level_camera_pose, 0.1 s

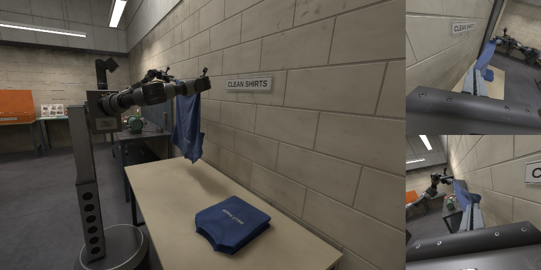R -26 -33 1286, -15 -1 99, 99 0 15, 3. L -248 -72 1685, 73 26 -63, -65 0 -76, 3. Base. Camera 722, 0 24 97, 100 -2 0
R493492572485499599599500515003 L438482671573526437435500424003 B500500500

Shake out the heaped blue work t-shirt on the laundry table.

R498502576490499600600500510000 L442492677577524441439500421005
